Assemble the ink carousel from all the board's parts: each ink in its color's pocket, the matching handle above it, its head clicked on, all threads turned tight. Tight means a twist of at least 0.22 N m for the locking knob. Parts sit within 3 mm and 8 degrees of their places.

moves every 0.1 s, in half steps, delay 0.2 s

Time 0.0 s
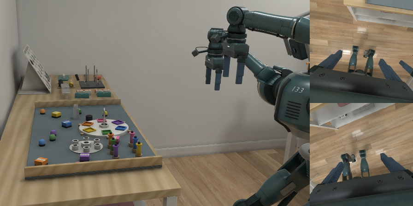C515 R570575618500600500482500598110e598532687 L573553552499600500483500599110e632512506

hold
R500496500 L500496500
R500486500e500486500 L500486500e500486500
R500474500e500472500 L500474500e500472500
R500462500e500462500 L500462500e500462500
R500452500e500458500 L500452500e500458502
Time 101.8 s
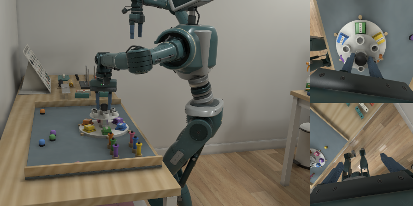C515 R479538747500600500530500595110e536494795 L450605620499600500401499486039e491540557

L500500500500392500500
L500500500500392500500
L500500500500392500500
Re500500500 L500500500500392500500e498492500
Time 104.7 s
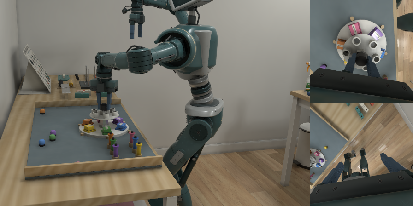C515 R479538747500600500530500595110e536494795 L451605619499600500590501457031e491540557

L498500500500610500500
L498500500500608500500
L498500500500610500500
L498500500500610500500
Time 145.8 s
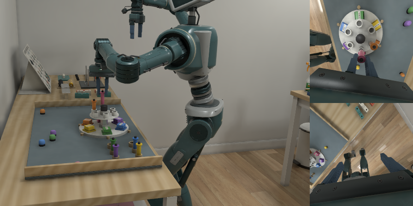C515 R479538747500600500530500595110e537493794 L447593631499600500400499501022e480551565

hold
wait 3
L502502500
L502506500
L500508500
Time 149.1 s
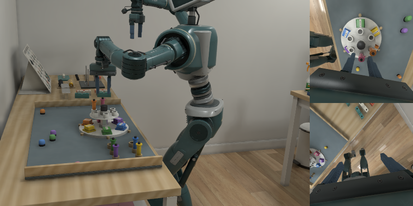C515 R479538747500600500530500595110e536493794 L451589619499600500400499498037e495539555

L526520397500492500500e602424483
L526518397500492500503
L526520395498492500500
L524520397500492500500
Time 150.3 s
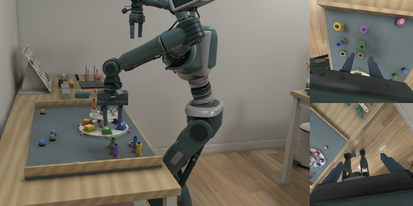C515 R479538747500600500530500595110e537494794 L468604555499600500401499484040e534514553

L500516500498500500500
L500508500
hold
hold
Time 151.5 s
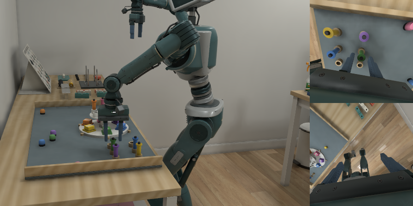C515 R479538747500600500530500595110e537494794 L468616554499600500401499484040e529517552

hold
hold
L500500500500500500474
hold
hold
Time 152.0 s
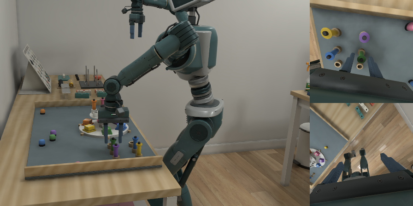C515 R479538747500600500530500595110e537494794 L468617554499600500401499484040e528517552

hold
hold
hold
hold
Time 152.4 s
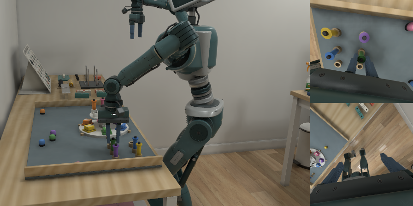C515 R479538747500600500530500595110e537494794 L468617554499600500401499484023e528517552

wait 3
L500486500
L500472502
L498460514
L493452531e518492503
L486450556e510496502
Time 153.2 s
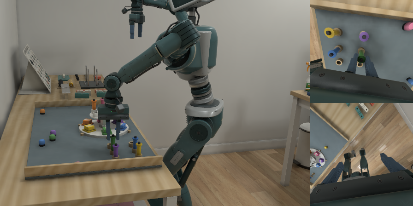C515 R479538747500600500530500595110e537494794 L468612555499600499401499484023e531515553

L481452576
L478456590
L477458596
L477460597
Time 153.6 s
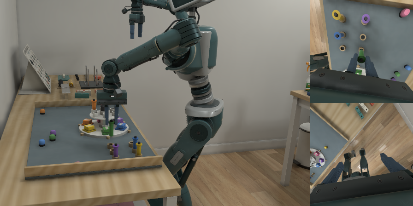C515 R479538747500600500530500595110e537494794 L464601571499600499401499484023e530514553

L477462599
L476466601
L477470597
L479480586
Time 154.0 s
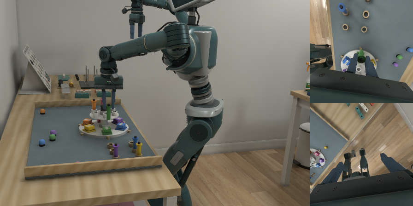C515 R479538747500600500530500595110e537494794 L458592592499600499401499484023e519520551

L484492566
L491508541
L497520520
L499518508
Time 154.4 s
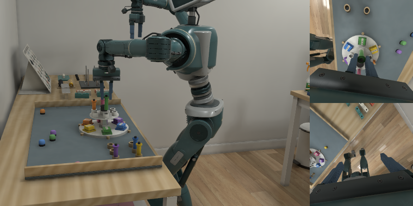C515 R479538747500600500530500595110e537494794 L455590607499600500401499484023e506530552

L500512502
hold
L500502498
hold
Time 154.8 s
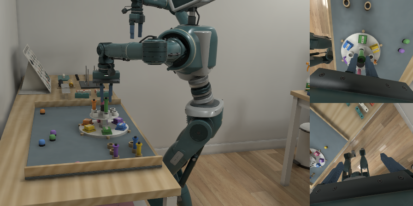C515 R479538747500600500530500595110e537494794 L455593608499600500401499484023e504531552

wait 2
L500502500
L498504500
L498508500
L500510500
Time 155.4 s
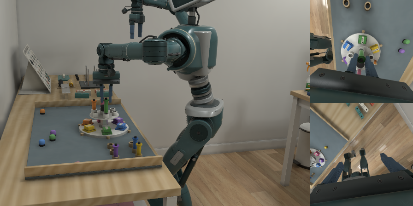C515 R479538747500600500530500595110e537494794 L454594608499600500401499484023e504531552

L500510500
L500508500
L500510500
L500510500
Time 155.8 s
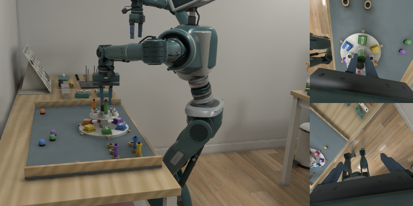C515 R479538747500600500530500595110e537494794 L454596608499600500401499484023e504531552

L500510500
L500510500
L500510500
L500510500
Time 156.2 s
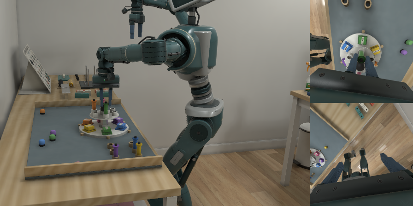C515 R479538747500600500530500595110e537494794 L454598608499600500401499484023e504532552

L500506500
hold
hold
L500502500500500500510
hold
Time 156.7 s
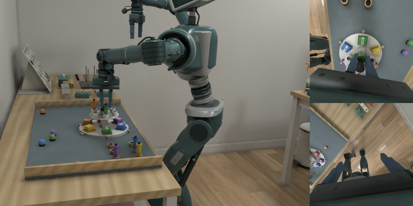C515 R479538747500600500530500595110e537494794 L454599608499600500401499484023e503532552

hold
hold
L500492500
L500478500
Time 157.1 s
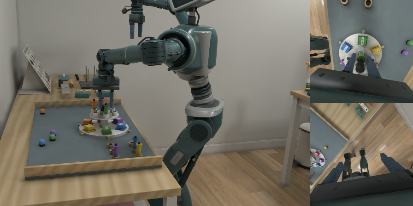C515 R479538747500600500530500595110e537494794 L454600608499600500401499484033e503532552

L503462496
L506446491500500500503
L517452474e540474493
L535478449e575452491
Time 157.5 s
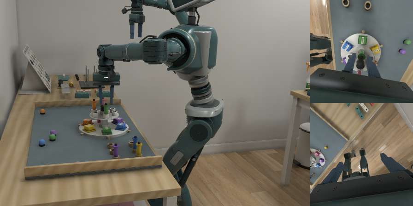C515 R479538747500600500530500595110e537494794 L455592607499600500401499484034e506530552

L549502427e598436497
L554516422
L554522422500500500504
L554524420
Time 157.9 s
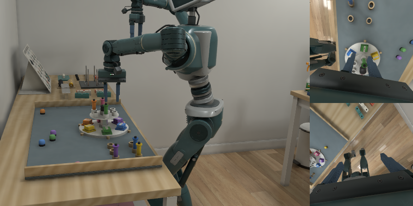C515 R479538747500600500530500595110e536494794 L463590595499600500401499484036e519521551

L553522420
L552522422
L554526422e566488520
L554530422500500500500
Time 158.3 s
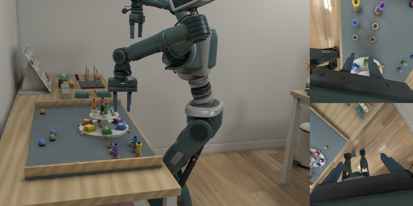C515 R479538747500600500530500595110e537494794 L475595578499600500401499484040e539510555

L547534431
L536536447
L522534467
L511530486
